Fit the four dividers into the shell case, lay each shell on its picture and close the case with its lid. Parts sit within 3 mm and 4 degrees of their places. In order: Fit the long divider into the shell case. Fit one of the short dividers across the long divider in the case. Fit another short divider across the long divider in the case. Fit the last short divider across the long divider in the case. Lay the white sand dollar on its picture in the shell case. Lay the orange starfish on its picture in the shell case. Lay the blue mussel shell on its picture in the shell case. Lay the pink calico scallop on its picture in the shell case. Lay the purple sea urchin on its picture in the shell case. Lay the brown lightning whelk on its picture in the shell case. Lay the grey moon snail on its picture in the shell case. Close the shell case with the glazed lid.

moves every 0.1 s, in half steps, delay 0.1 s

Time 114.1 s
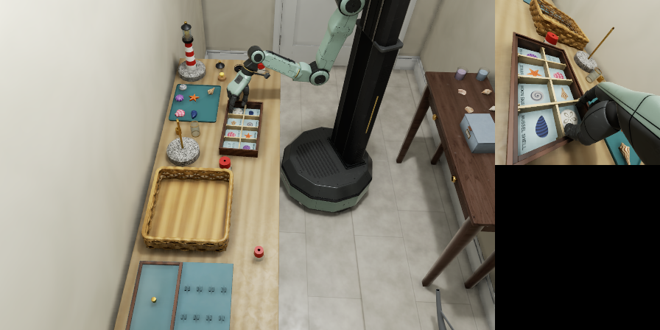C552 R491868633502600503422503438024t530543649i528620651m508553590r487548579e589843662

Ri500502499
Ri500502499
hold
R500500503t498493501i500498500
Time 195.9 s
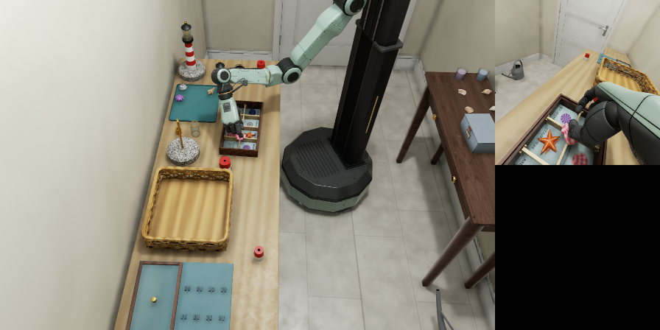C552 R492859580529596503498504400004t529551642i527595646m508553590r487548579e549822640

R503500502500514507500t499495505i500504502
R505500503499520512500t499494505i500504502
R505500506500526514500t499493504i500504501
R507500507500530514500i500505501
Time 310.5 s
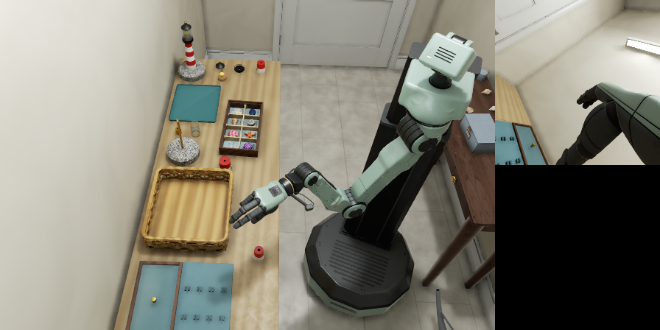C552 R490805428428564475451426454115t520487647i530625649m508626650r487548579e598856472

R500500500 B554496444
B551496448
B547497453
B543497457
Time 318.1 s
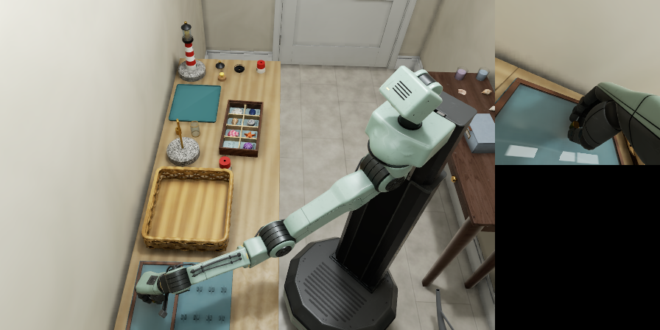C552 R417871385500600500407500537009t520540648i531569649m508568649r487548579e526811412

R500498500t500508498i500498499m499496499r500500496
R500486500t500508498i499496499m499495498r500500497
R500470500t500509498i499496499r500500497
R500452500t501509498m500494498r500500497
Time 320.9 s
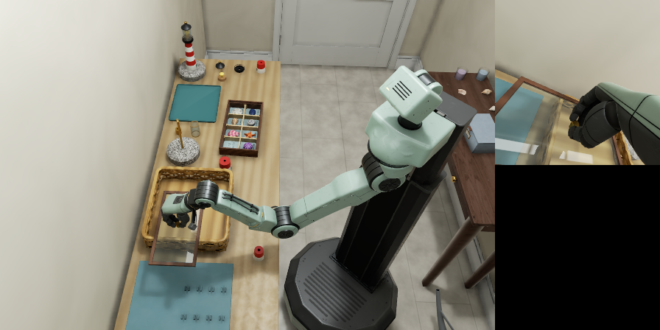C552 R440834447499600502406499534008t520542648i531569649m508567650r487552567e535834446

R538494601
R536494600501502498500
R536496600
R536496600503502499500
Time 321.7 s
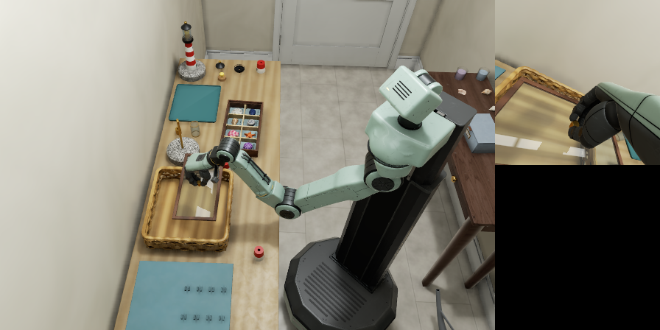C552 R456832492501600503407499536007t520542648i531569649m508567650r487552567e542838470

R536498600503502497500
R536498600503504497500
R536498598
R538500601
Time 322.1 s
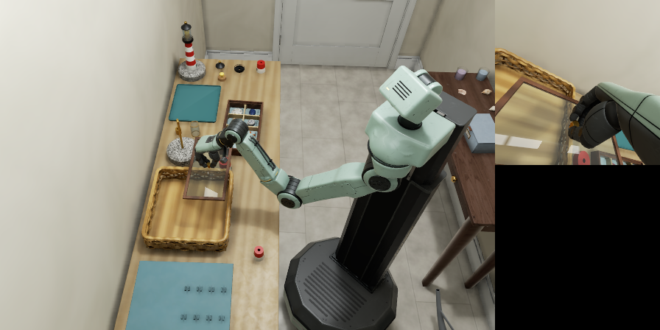C552 R465832518502600504408500538007t521542648i531569649m508567650r487552567e546837481

R538500601501502498500
R538500601501504498500
R536502598
R536506598
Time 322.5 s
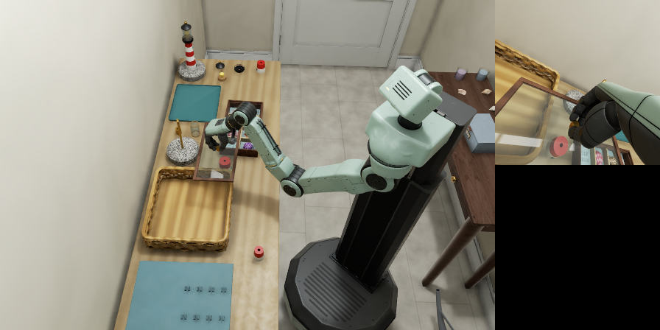C552 R473833538503600504408501540007t521542648i531569649m508567650r487552567e551835493

R536506600503502499500
R538506601
R536508598
R536508598501500498500
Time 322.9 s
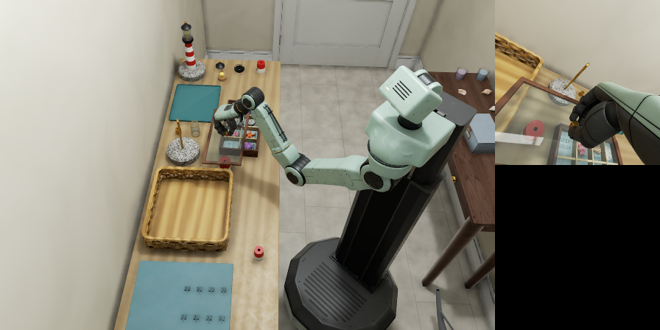C552 R481835560504600505408502540007t521542648i531569649m508567650r487552567e556831504

R536512598
R536512598
R536514598
R535516596503500499500t499512496
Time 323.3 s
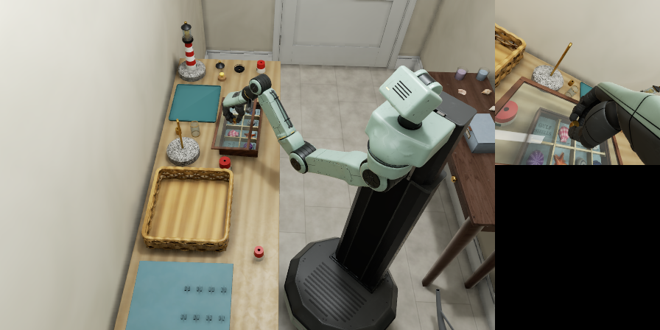C552 R489838582505600504408503540007t521542648i531569649m508567650r487552567e560824515

R532536583
R526556567
R515562537500500500500
R502550510
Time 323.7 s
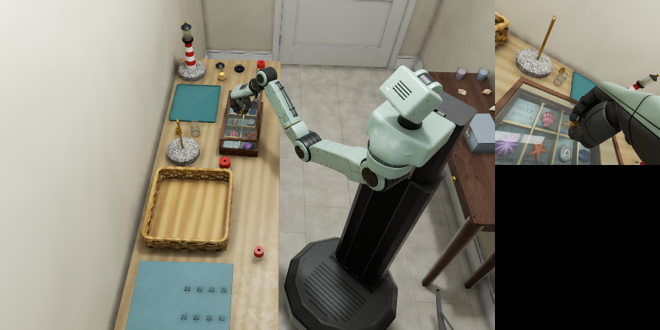C552 R496849600506600504408504540007t520542648i531569649m508567650r487552567e564820521

R498530499
R499510497
hold
hold
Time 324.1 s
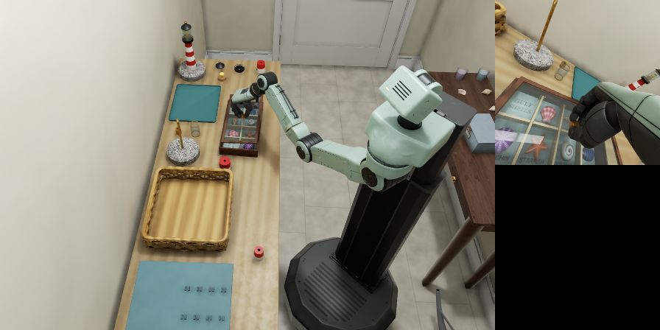C552 R495853600506600504408504540007t520542648i531569649m508567650r487552567e565822520

hold
hold
hold
hold
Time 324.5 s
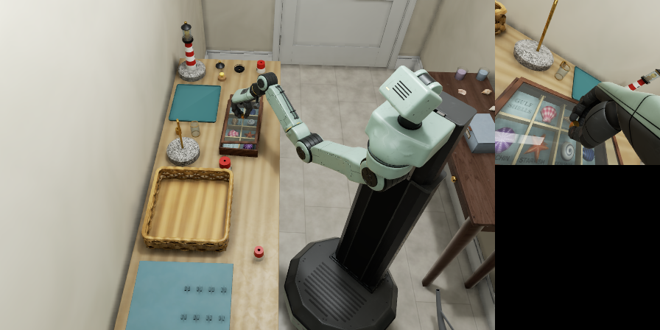C552 R495853600506600504408504540007t520542648i531569649m508567650r487552567e565822520

hold
R500512496501498503500
R498524495502496505500
R499526497
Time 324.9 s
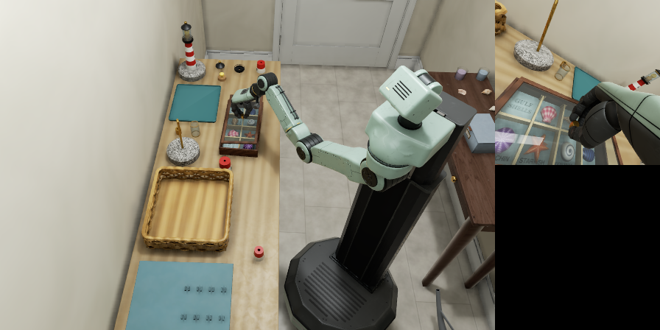C552 R495856599504600505408502539007t520542648i531569649m508567650r487552567e566824519

R501518498499500502500
R501514498499500502500
R500508500
hold
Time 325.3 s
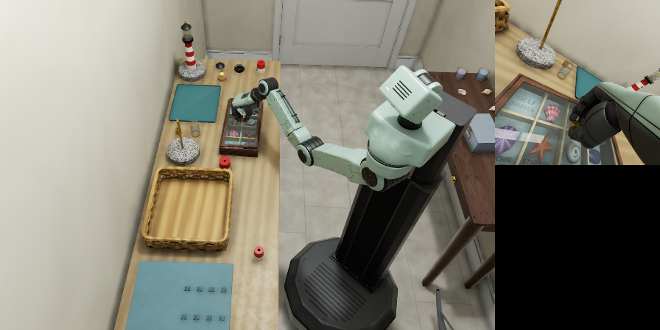C552 R495859599503600505408501538007t520542648i531569649m508567650r487552567e566825518

R501500498
R501500498
hold
hold
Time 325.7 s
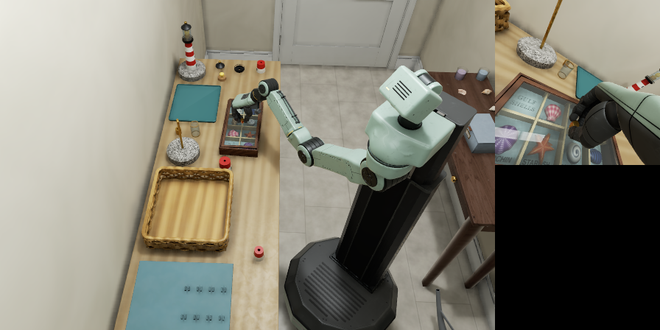C552 R495860599503600505408501538007t520542648i531569649m508567650r487552567e566825518

R500496500
R500492500500502500500t498511496m499492495
hold
R499498497
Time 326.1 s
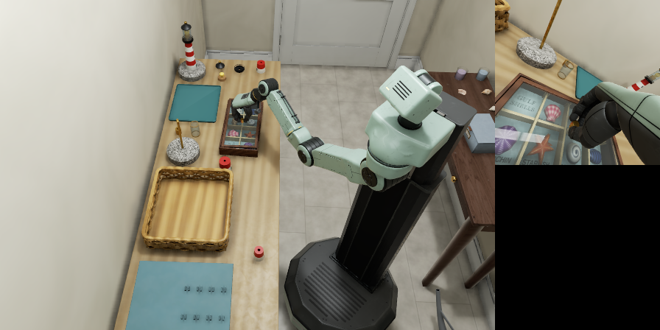C552 R495859599503600505408501539007t520541648i531569649m508566649r487552567e566825518

R499500497499500502500
R499502497
R500504500499500502500t500511497m500494498
R500504500498500504500
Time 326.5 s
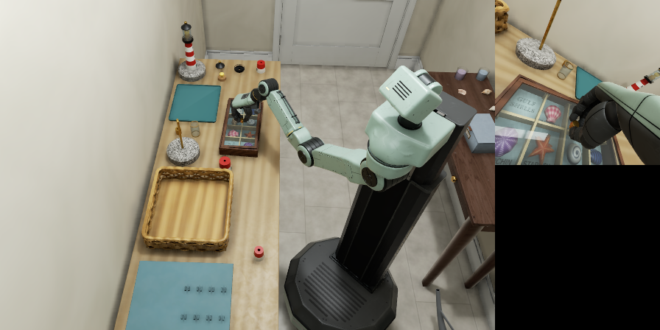C552 R494860599502600504408500539006t519542648i531569649m507565648r487552567e566825518

R502506501498500504500
R504508500498500504500
R503508499498500506500
R502508501498500506500
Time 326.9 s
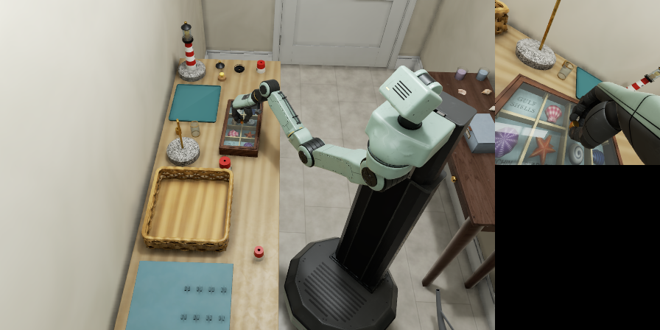C552 R495861599499600503408498539006t519542648i531569649m507565649r487552567e568826518

R502506501498500504500t501512497i498493498
R503506499498500504500
hold
R502502501
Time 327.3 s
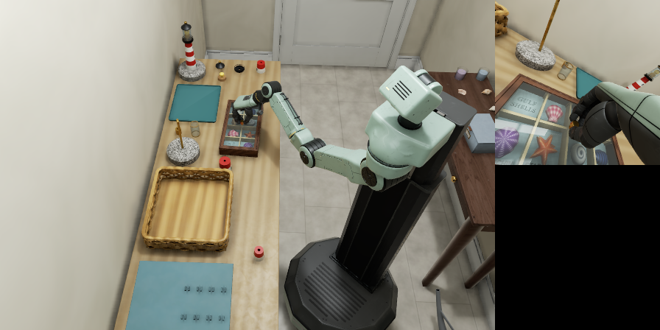C552 R495863599496600502408496539006t519542648i530570650m507565649r487552567e569827518

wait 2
R500504500t501506499i499496499m500497499
Rt499500500i500499500m500499500
Rt500499500i500501500m500501500
hold
Rt500500499i500501500m500502500
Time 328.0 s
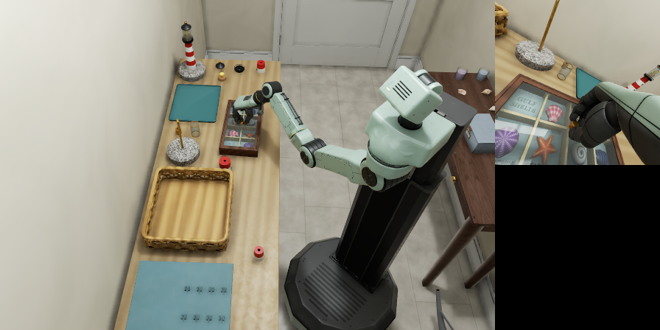C552 R495863599496600502408496539010t519540649i531572650m507566649r487552567e569827518

Rt500499500i500501500m500502500
Rt500495500i500505500m500506500r500500501
Rt501492500i499509499m500514500r500498506
Rt501490500i500511499m500516500r500497508
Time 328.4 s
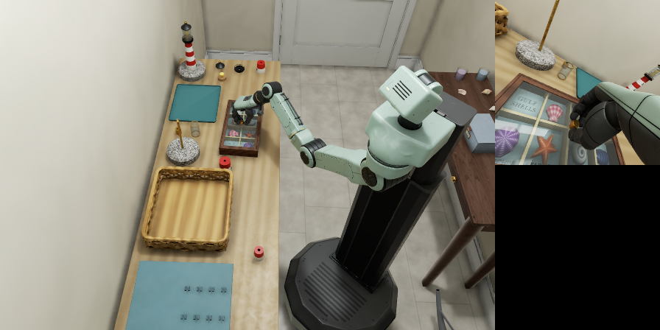C552 R495863599496600502408496539020t519536648i530576650m507573649r487551569e569827518

Ri500507500m501511501r500497508
Rm501504501r500499506
Rr500500504
R500496500
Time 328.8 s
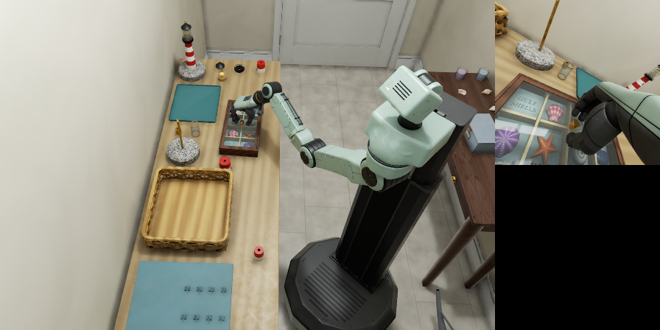C552 R495863599496600502408496539036t519529648i531584650m508584650r487548578e569827518

R502492501r500500502
R502492501r500500501
R500496500
hold
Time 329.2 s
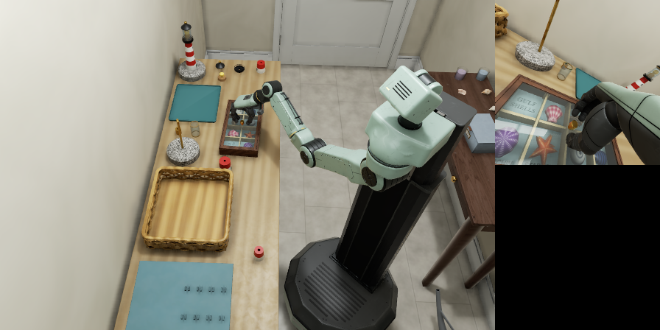C552 R495862599496600502408496539036t519529648i531583650m508584650r487548580e569827518

hold
hold
R501476498t500496500i500504500m500504500
R503450497501500503500t500493500i500507500m500507500
R509440489508502508500t500490500i500510500m500510500
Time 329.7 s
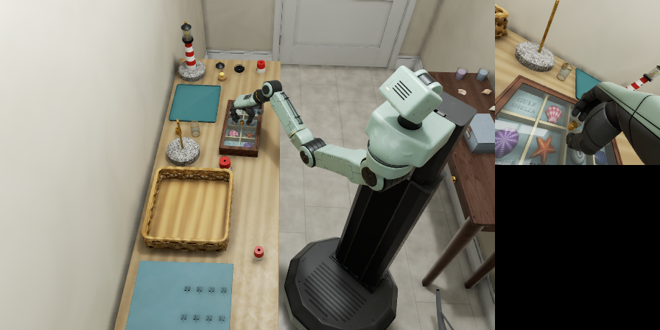C552 R495856599495600502408495539043t519525648i531587650m508588650r487548580e569826519

R518446479514506513500t500489500i500511500m500510500
R520450474519508517500t500489500i500511500m500511500
R524452469523508518500t500489500i500511500m500511500
R525452467524508521500t500489500i500511500m500511500
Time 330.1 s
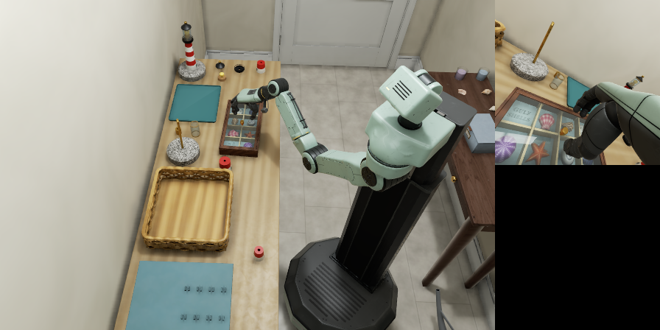C552 R498846595486598515411481542067t519513649i531600650m508600650r487548580e574837511

R526450465526510522500t500489500i500511500m500511500
R526450463526510522500t500489500i500510500m500511500
R526452463526508522500t500489500i500510500m500510500
R521460472521508518500t500489500i500509500m500510500
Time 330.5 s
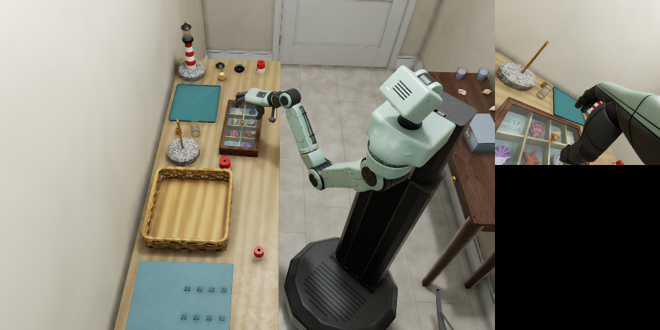C552 R504833587470588537421455541099t519497649i531616650m509616650r487548580e581848499

R515470480516506513500t501490499i500506500m500510500
R507484488509504508500i500505500
R503496497i500504499
hold
